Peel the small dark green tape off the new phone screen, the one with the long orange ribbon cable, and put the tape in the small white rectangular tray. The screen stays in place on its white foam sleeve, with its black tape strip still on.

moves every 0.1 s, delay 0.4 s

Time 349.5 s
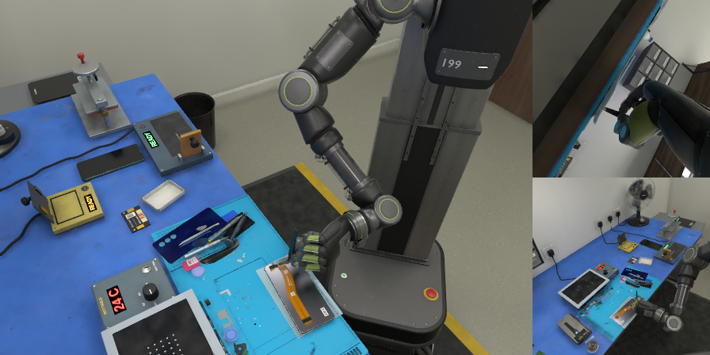C543 R509670380402513514484487402000t517542598i523556596m507550561r488548555l474545551e519621448

R500503501t505514491i503486488
hold
hold
R500503501500498500500
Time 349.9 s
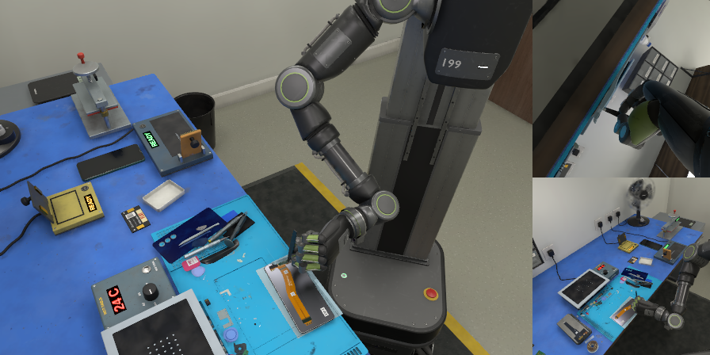C543 R509670380402514510488489401000t517542598i523556596m507550561r488548555l474545551e517619449

R500503501500496500500
R500503501500495500500
R500503501500495500500
hold
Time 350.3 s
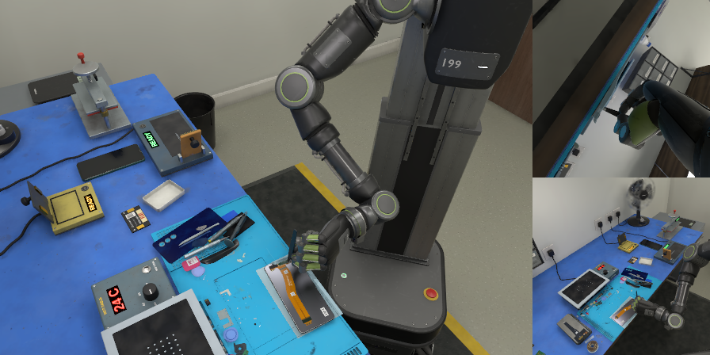C543 R509670380402514510488488401000t517542598i523556596m507550561r488548555l474545551e517619450

hold
R500503500501499500500
hold
R499503500501498500500
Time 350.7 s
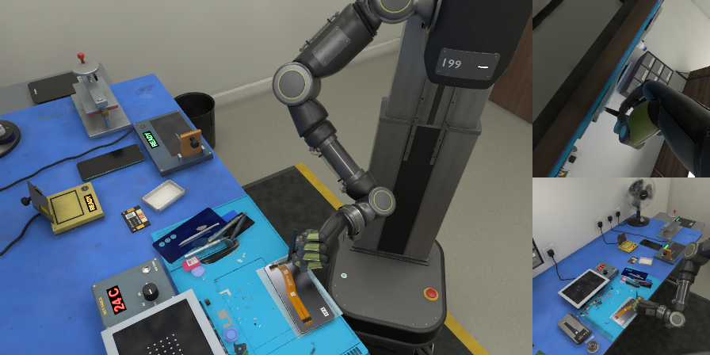C543 R509670380401514504495488401000t517542598i523556596m507550561r488548555l474545551e515618451

R499504501
R500504501500498500500
hold
R499503500501499499500
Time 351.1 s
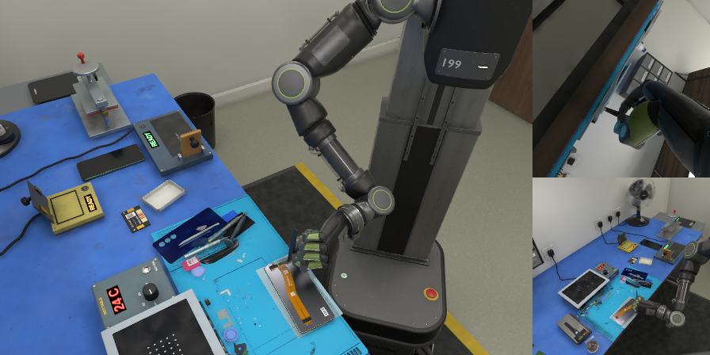C543 R509670380401514503496488401000t517542598i523556596m507550561r488548555l474545551e515618451

R499503500501498499500
hold
R500504500501498500500
hold
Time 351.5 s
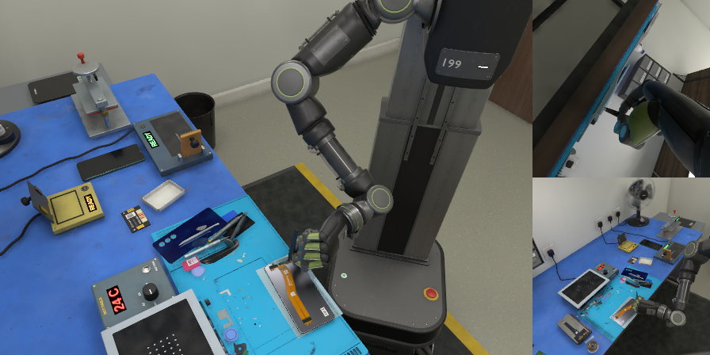C543 R509670380401514501498488401000t517542598i523556596m507550561r488548555l474545551e514617451

R499504501501498499500
hold
hold
R500504500
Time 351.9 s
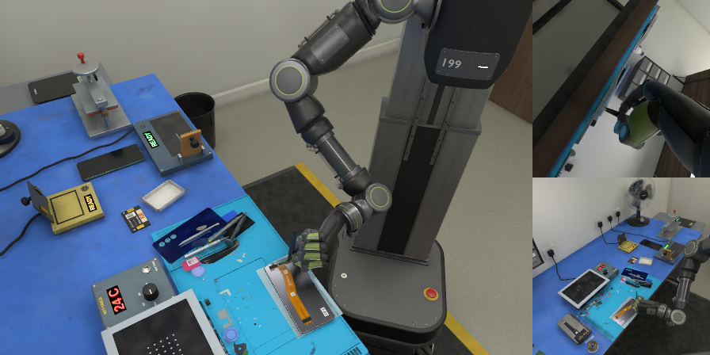C543 R509670380401515499500489401000t517542598i523556596m507550561r488548555l474545551e514616452

hold
hold
R500503501498500502500
R501503502495501504500
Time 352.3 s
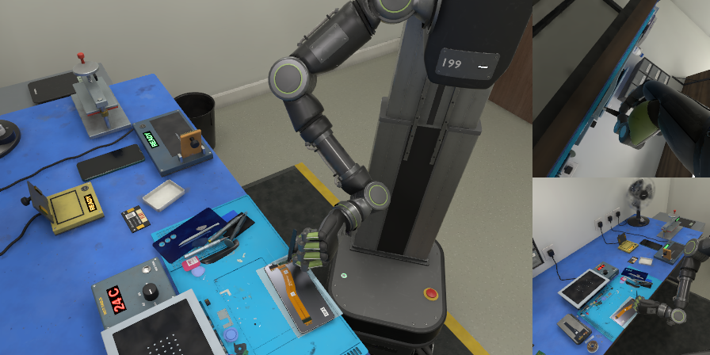C543 R509670380401516497501489401000t517542598i523556596m507550561r488548555l474545551e513616452

R501503502496506504500
R500503501498512501500
R499502500499516499500e515513491
R498502499499517499500
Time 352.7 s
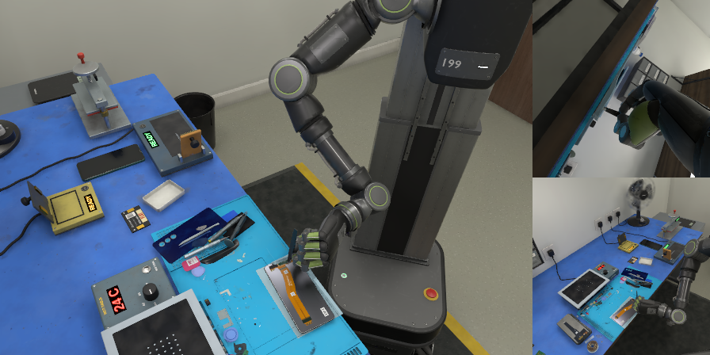C543 R509670380401514497501487401000t517542598i523556596m507550561r488548555l474545551e513616452

R498502500499518499500
R498502500498518499500
R499503501498516499500
R499503501499514499500
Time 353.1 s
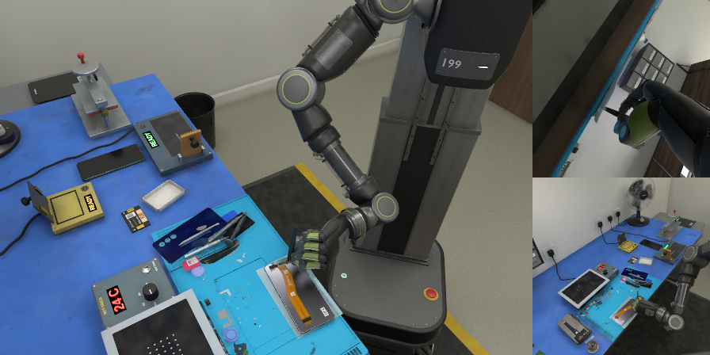C543 R509670380402513513485484403000t517542598i523556596m507550561r488548555l474545551e518620449

R500502501499509499500
hold
hold
hold
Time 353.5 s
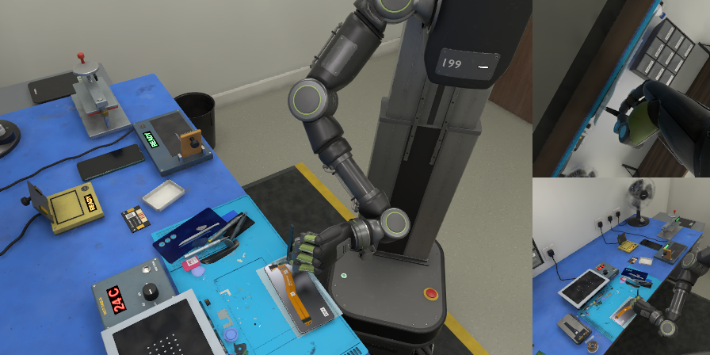C543 R508670381407514535463481409000t517542597i523556596m507550561r488548555l474545551e524624444

R500503500501496500500
R500503500501492501500
R500503501502490501500
R500503501502491499500e491497511
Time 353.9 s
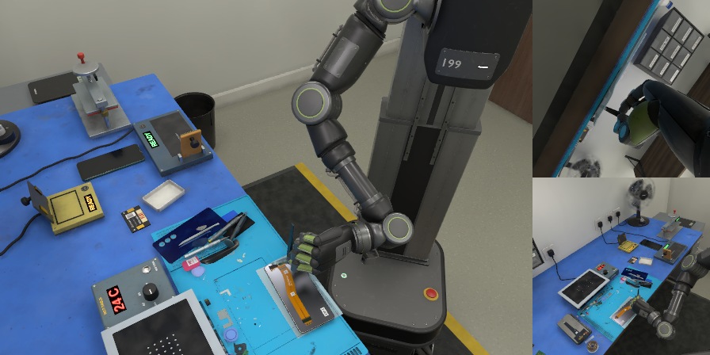C543 R508670381410515540458481411000t517542597i523556596m507550561r488548555l474545551e526625442

R498503500504494496500
R497502499505498493500
R497503498503505494500
R498503499501510498500
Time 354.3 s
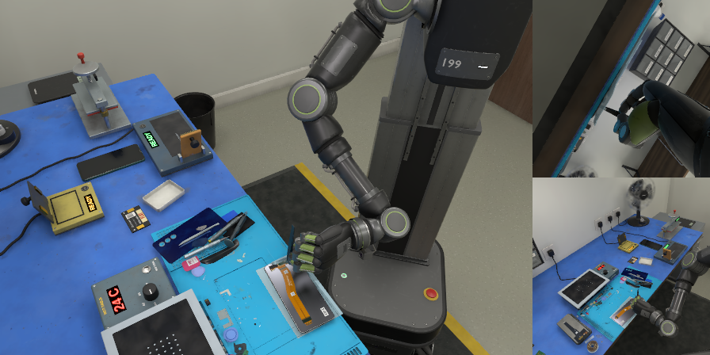C543 R508670381406514531467482407000t517542597i523556596m507550561r488548555l474545551e523624444

R501503500498508503500
R502503501497504507500
R502503502
R501503501499500503500
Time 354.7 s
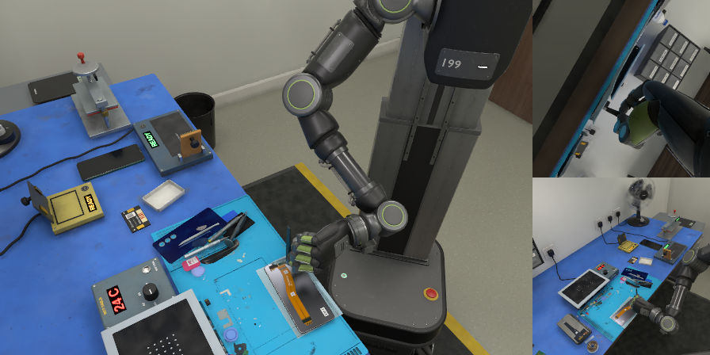C543 R508670380408520532465488407000t517542597i523556596m507550561r488548555l474545551e521622446

hold
R500503501500500500500
hold
hold
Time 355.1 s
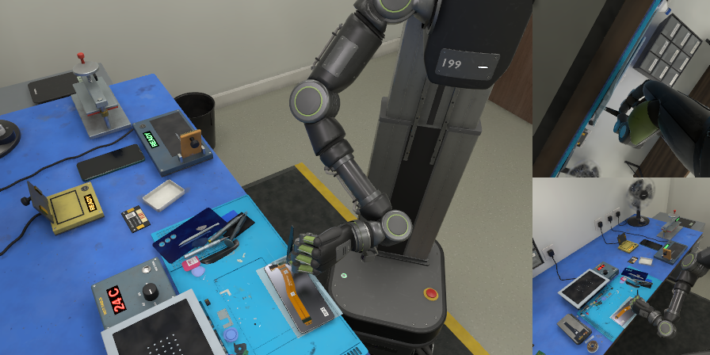C543 R508670381408516537461483410000t517542597i523556596m507550561r488548555l474545551e525624443

R499503499503500500500
R499503498505500499500
R500503498506500499500
R500503499506500499500
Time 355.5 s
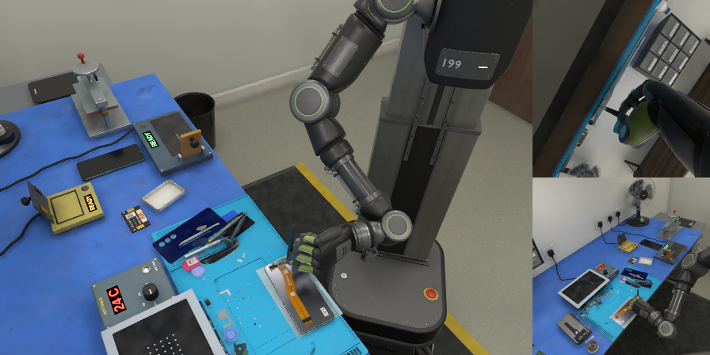C543 R508670381408515537461482410000t517542597i523556596m507550561r488548555l474545551e525624443

R500504499505498500500
R500504500504497501500t504513492i503486487
R500504500502496500500
R500504501501496500500
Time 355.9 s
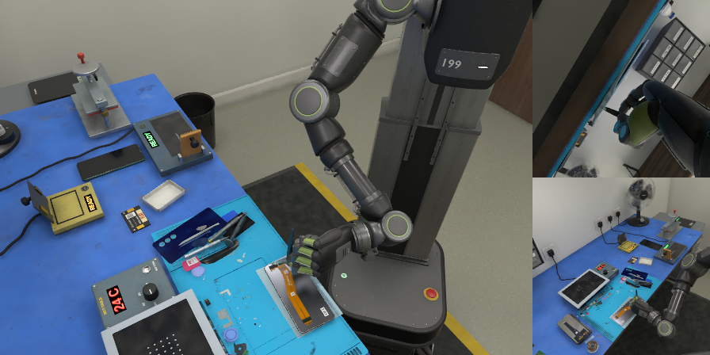C543 R508670380408514538461488409000t517542597i523556596m507550561r488548555l474545551e524624442

R500504501501496500500
R499504501501496500500
hold
hold
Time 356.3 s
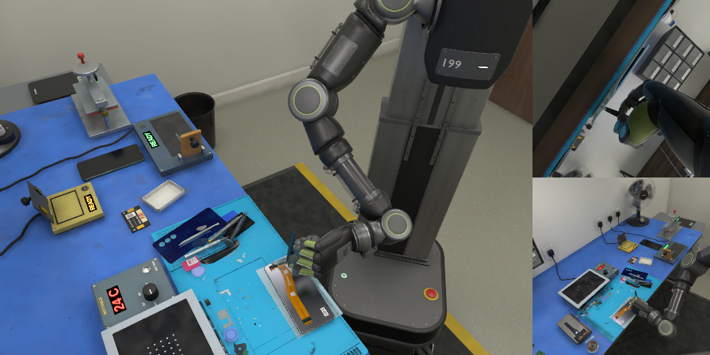C543 R508670380407513534464492407000t517542597i523556596m507550561r488548555l474545551e524624442

hold
R499504501501498500500
hold
R499504501501498499500
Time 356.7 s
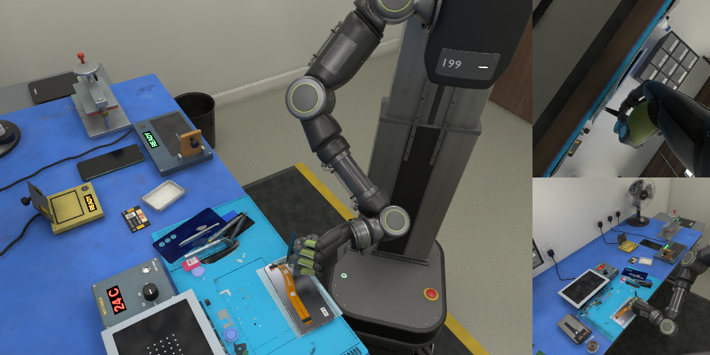C543 R508670380406513531468492406000t517542597i523556596m507550561r488548555l474545551e522623444

R499504501501498499500
R499504501501498499500
R499504501501498499500
R499504501501498499500e498500506
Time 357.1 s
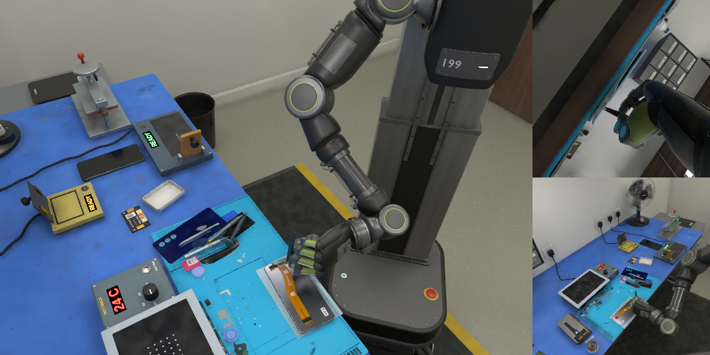C543 R508670380405513529470492405000t517542597i523556596m507550561r488548555l474545551e522622444

R499504501501497499500
hold
R499504501501498500500
R499504501501498500500
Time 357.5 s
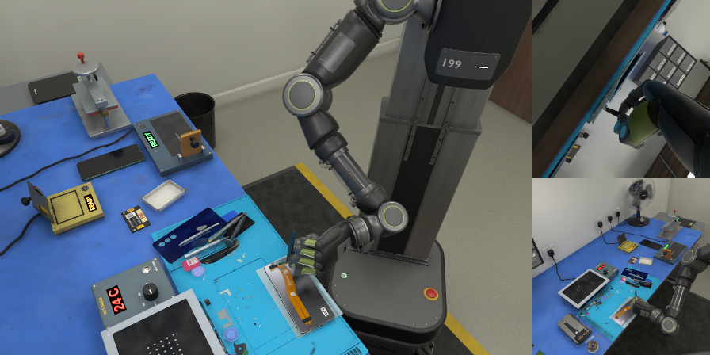C543 R508670380405514527472494404000t517542597i523556596m507550561r488548555l474545551e521622445

hold
hold
R499504501500499500500
R500504501500498501500
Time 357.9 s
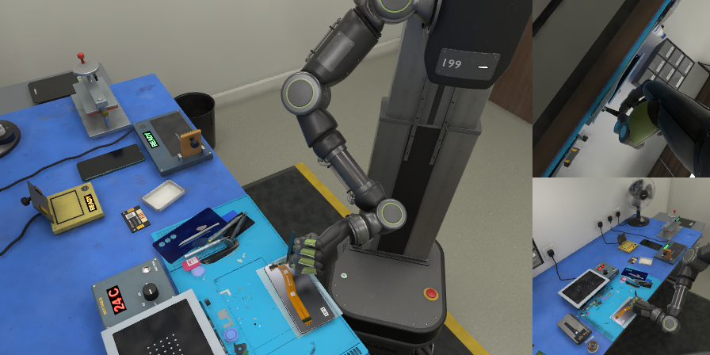C543 R508670380404514524475494403000t517542597i523556596m507550561r488548555l474545551e520622446

R500504502500497501500
R499504502500496501500
R499504501500496500500
R500504501501496500500
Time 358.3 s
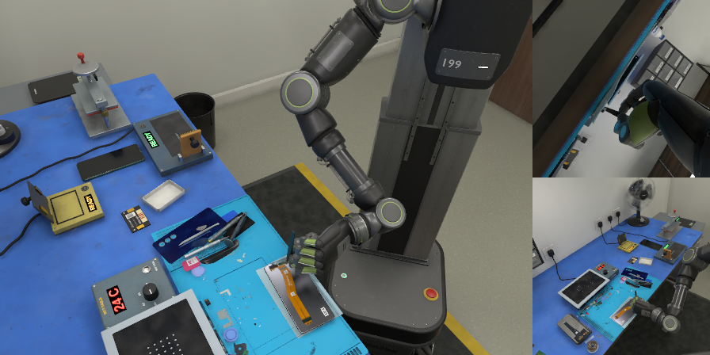C543 R508670380404514523476494403000t517542597i523556596m507550561r488548555l474545551e520621447

R500504501501497500500
R499504501t505513493
hold
hold
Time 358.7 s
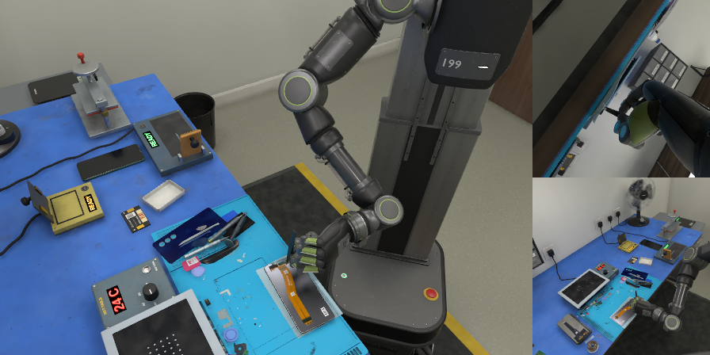C543 R508670380403514518481493402000t517542597i523556596m507550561r488548555l474545551e519621448

hold
R499504501501499499500
R499504501501498499500
R499504501501498499500
R499504501501498499500
hold
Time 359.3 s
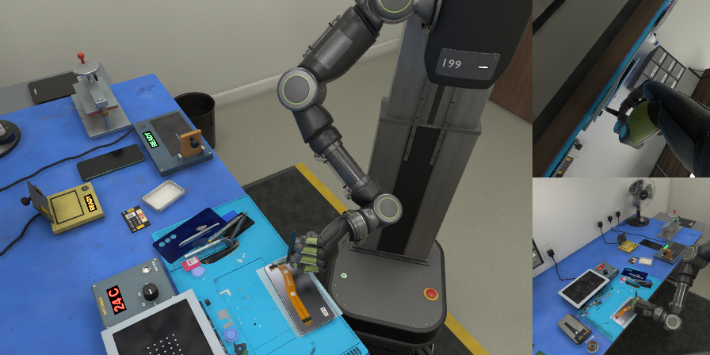C543 R509670380402514516483493402000t517542597i523556596m507550561r488548555l474545551e518620448

R499504501502499499500
R499504500502498499500
hold
R499504501501498499500
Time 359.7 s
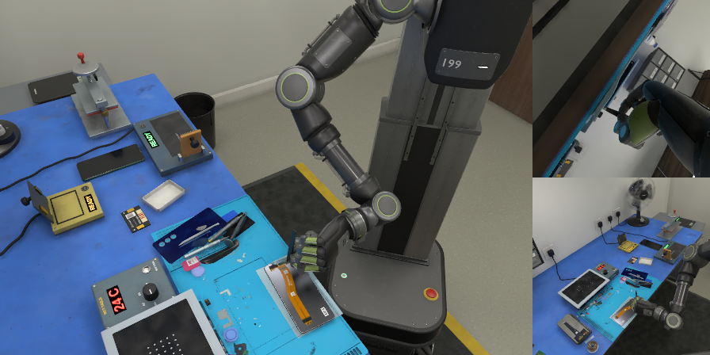C543 R508670380402515514485494401000t517542597i523556596m507550561r488548555l474545551e517619449

R499504501
R499504501501498499500
R499504500502498499500
hold
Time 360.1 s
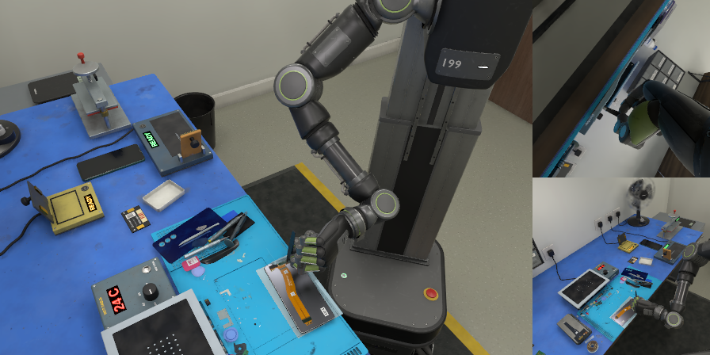C543 R508670379402516512487495401000t517542597i523556596m507550561r488548555l474545551e516619449

hold
R499504501
hold
Rt505512494i504486486
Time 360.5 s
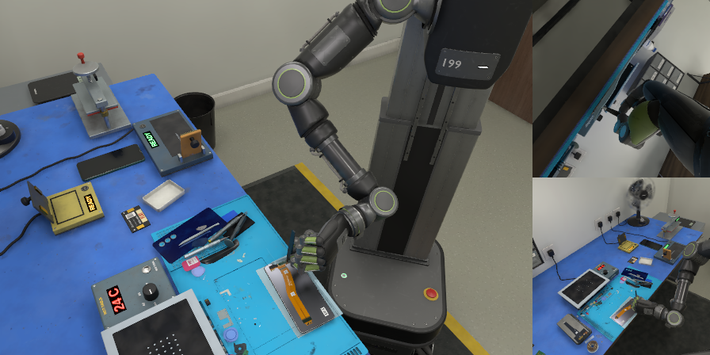C543 R508670379402517510489497401000t517542597i523556596m507550561r488548555l474545551e515618450

hold
R499504501501499499500
hold
R499504500502498498500
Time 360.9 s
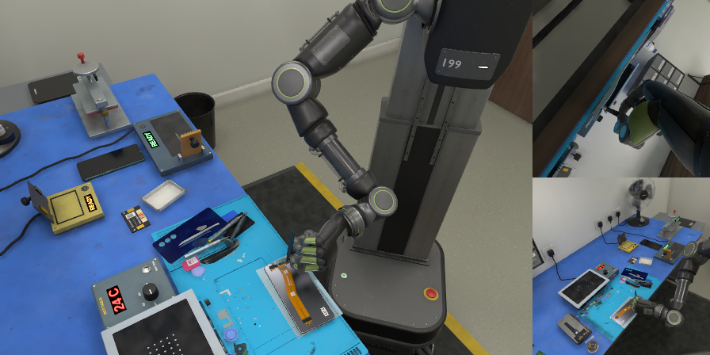C543 R508670379402517510490497401000t517542597i523556596m507550561r488548555l474545551e515617450

R499504500502498498500
R499504500502498498500
R499504500502498499500
R499504500503498499500
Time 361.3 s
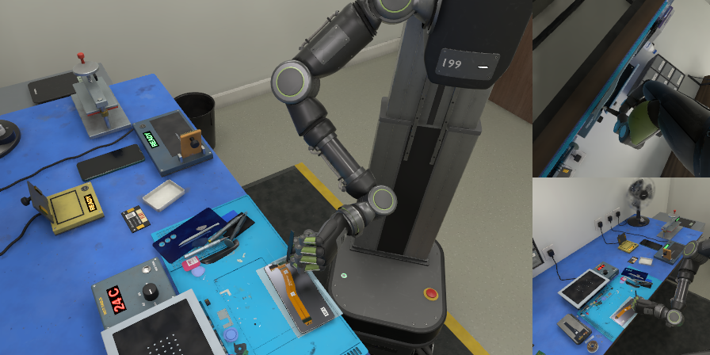C543 R508670379402518509490498400000t517542597i522556596m507550561r488548555l474545551e514617450

R499504500503498498500
hold
hold
hold
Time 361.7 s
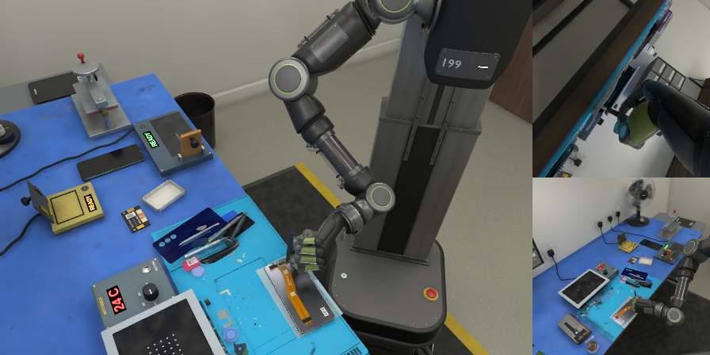C543 R508670379402520507493500400000t517542597i522556596m507550561r488548555l474545551e513616451

R499502501
R500500501
R501499501500500502500
R503498501499500504500
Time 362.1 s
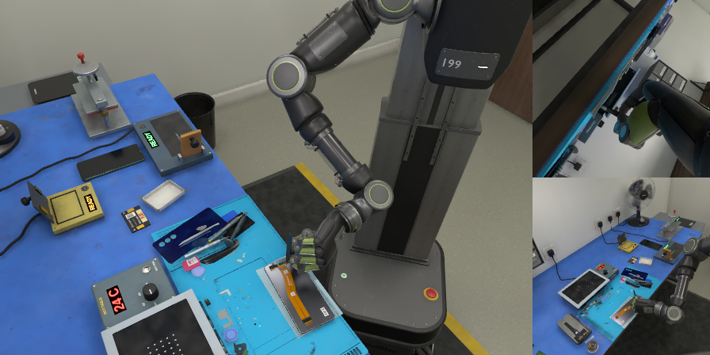C543 R508670379402521506495502400000t517542597i522556596m507550561r488548555l474545551e512615452

R506499502498501506500
R508500503497502508500
R507502503498503508500
R505503502499503506500e510510498
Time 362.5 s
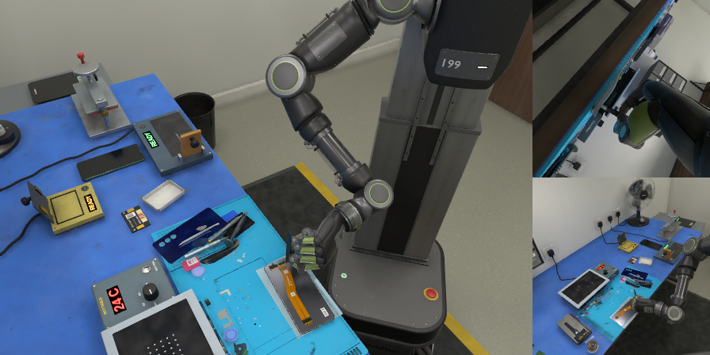C543 R508670379402520506495502400000t518542598i522556596m507550561r488548555l474545551e512615452

hold
R501502501
hold
hold
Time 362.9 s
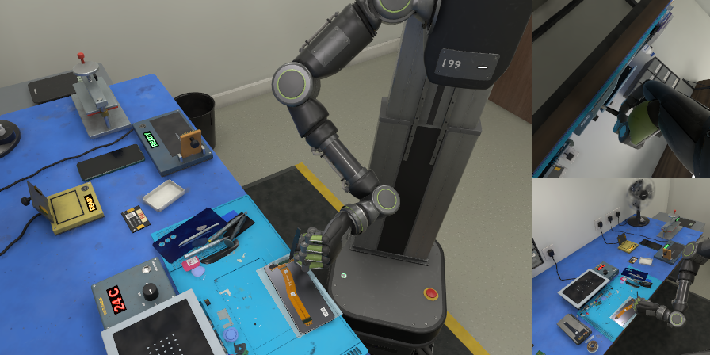C543 R510670380401511508492499400000t518542598i522556596m507550561r488548555l474545551e515618450

hold
R500501499501500499500
R500501499502500498500
R500502498502500498500
hold
R500503499501500499500
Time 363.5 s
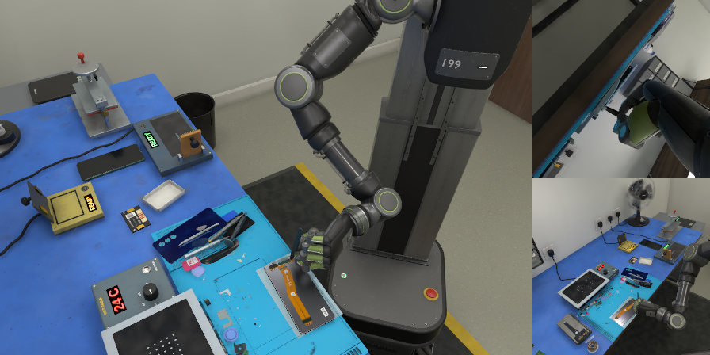C543 R510670381401509509491499400000t518542597i522556596m507550561r488548555l474545551e517619450

hold
R500503500
hold
hold
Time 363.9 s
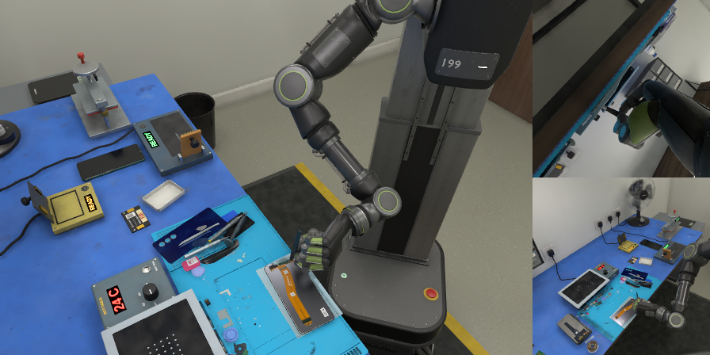C543 R510670380401511509491501400000t518542597i522556596m507550561r488548555l474545551e516619450

R500503501500505500500
R499503500500510500500
R499503499501512500500
R499503499501512500500
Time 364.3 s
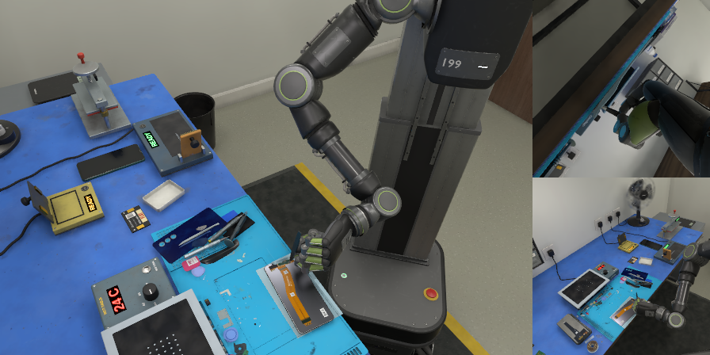C543 R510670380401512509491501400000t518542597i522556596m507550561r488548555l474545551e516619450

R498503500500512500500
R498503501500511501500
R499503501500509501500t504512494i504486485
R500503501500507502500
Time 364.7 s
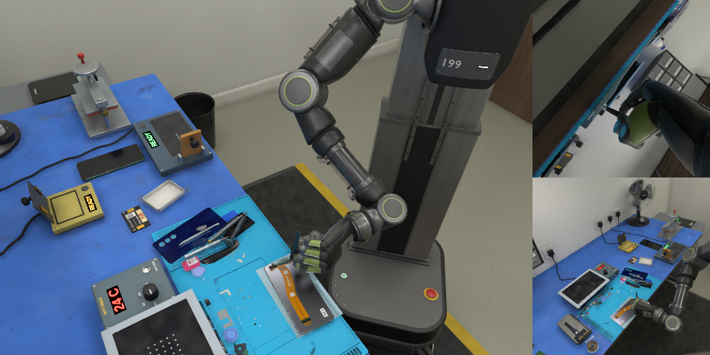C543 R510670380403512522478502402000t518542597i522556596m507550561r488548555l474545551e519621447

R500503501499505503500
R500503501499504503500
R500503501499504503500
R500503501499503503500
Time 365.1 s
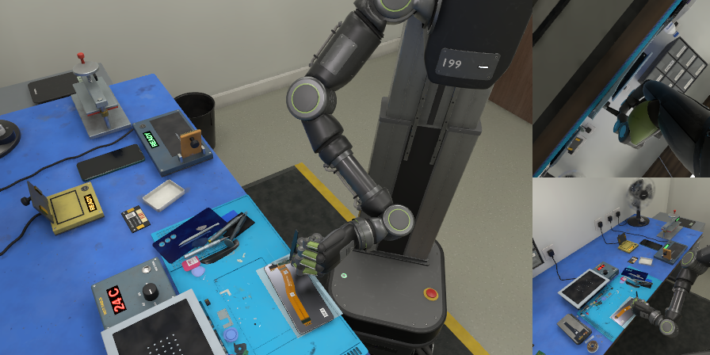C543 R510670380407511535465501406000t518542597i522556596m507550561r488548555l474545551e523623443

R500503501
hold
hold
R500503502500501501500
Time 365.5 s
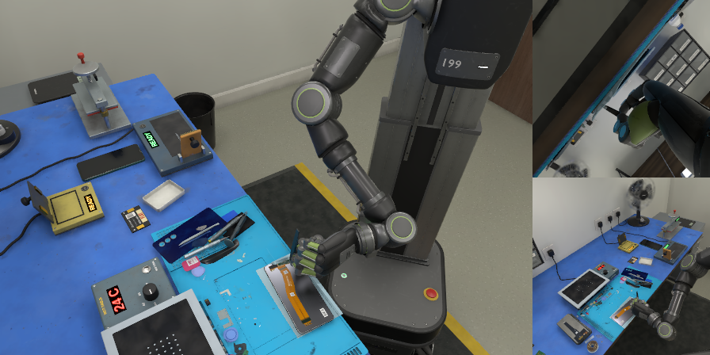C543 R510670381409508540460498409000t518542597i522556596m507550561r488548555l474545551e525624441

R500503502499501502500
R500503502499501503500
hold
R500503502499501503500
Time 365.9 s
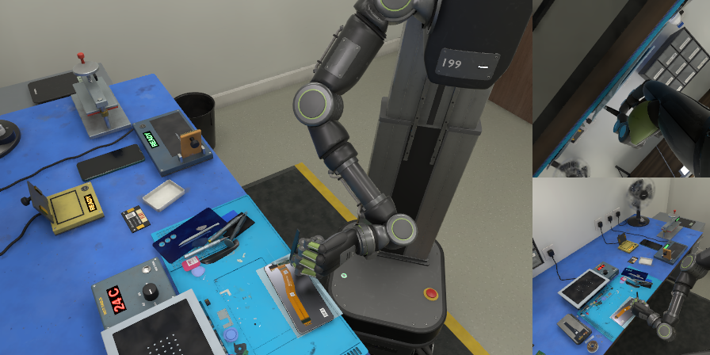C543 R510670381409507540459497409000t518542597i522556596m507550561r488548555l474545551e526625440

R501503501
hold
R500503501
hold
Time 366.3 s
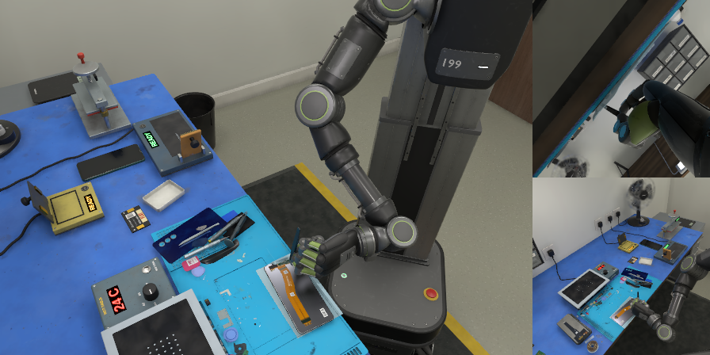C543 R510670381409505542458494409000t518542597i522556596m507550561r488548555l474545551e527625440

hold
R500502501501498500500e498501505
R500501501501496499500e494499508
R499499501502491498500
R500499500502487497500
R500499500502484497500
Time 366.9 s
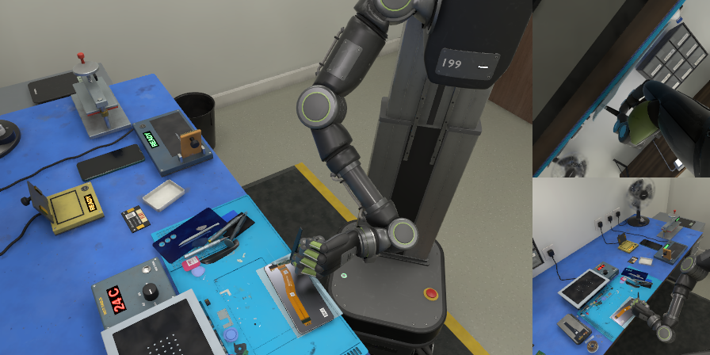C543 R511670381409504542458492410000t518542597i522556596m507550561r488548555l474545551e528625439

R501500501501484498500
R502501502501485499500
R502502501500487499500
R501502501t503512495
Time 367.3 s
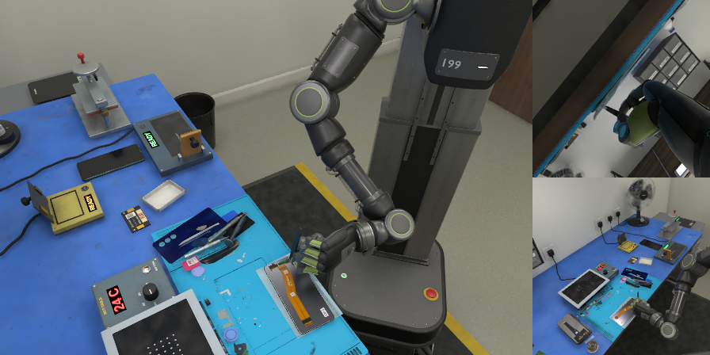C543 R510670381405506532468496405000t518542597i523556596m507550561r488548555l474545551e524624443

R500503500500497500500
hold
R501503500
hold
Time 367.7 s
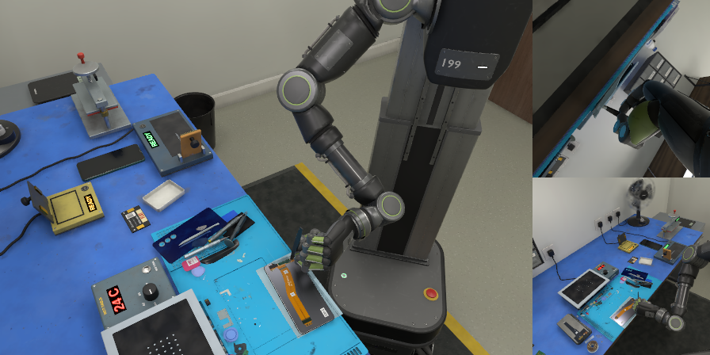C543 R511670381401508511489497401000t518542597i523556596m507550561r488548555l474545551e517619448

R501503500
R500503500
hold
hold
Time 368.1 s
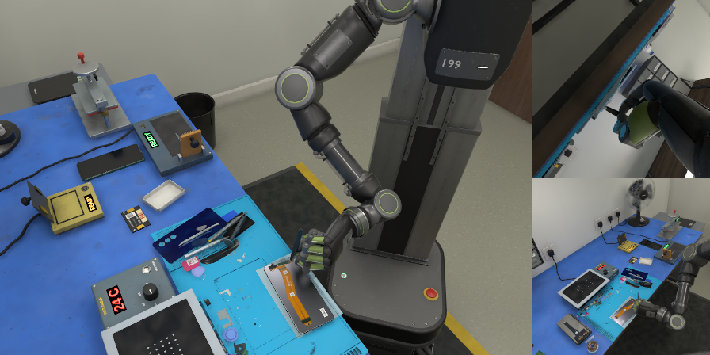C543 R511670380401508509491497400000t518542598i522556596m507550561r488548555l474545551e517619449

hold
hold
hold
hold
hold
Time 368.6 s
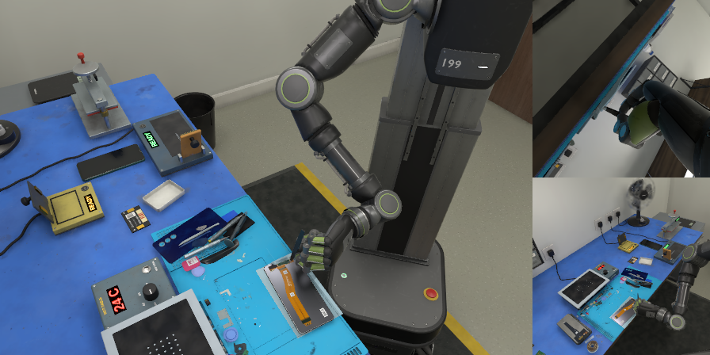C543 R511670380401508509491497400000t517542598i522556596m507550561r488548555l474545551e517619448

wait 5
R500503500500503500500e504504501
R500503500500506500500
R500503500500508500500
R500503500501508500500
R499503500501508501500
R499503500501507500500
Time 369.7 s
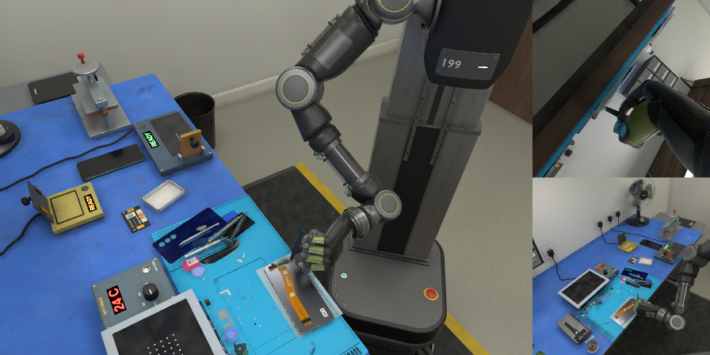C543 R511670380401508510490497401000t517543598i522556596m507550561r488548555l474545551e517620448

R500503501500505500500
hold
hold
R499503500501504500500
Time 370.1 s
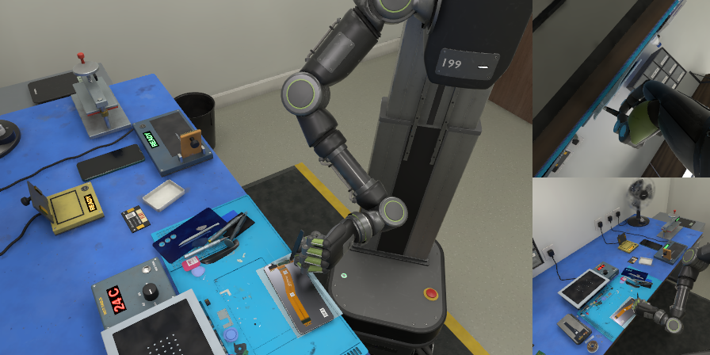C543 R510670380402507520480497402000t517543598i522556596m507550561r488548555l474545551e520622446

R499503500501507500500
R499504500500508500500
R499504500500508500500
R500503501500506501500
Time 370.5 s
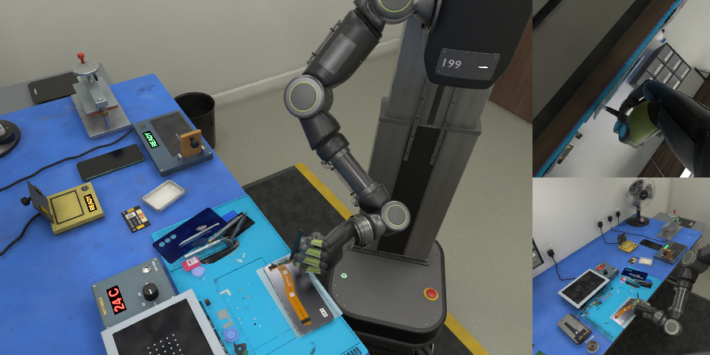C543 R510670381403507524476497403000t517543598i522556596m507550561r488548555l474545551e521622445

R500503501500505501500
R500503501500504501500
R500503501500503501500
R500503501500503502500
